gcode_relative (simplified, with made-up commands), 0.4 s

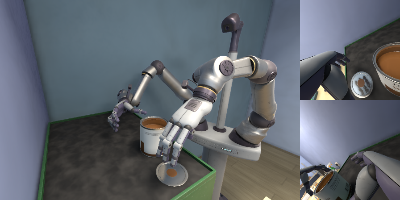R 594 -256 92, 11 97 -23, 99 -11 0, 106, tips 16 -27 126, 30 130 128, 5 131 128, -19 131 125. L 658 -7 96, 1 -9 -100, -99 14 -3, 106, tips 17 20 131, 29 -123 133, 5 -124 133, -18 -124 129. Camera 993 139 343, -76 -58 -29, -61 80 1

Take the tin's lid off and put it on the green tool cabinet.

T1 G91 G1 X0.0 Y0.0 Z0.0 A0.0 B0.0 C0.0 S105.3
T2 G91 G1 X-5.4 Y5.3 Z22.3 A0.0 B0.0 C0.0 S105.4
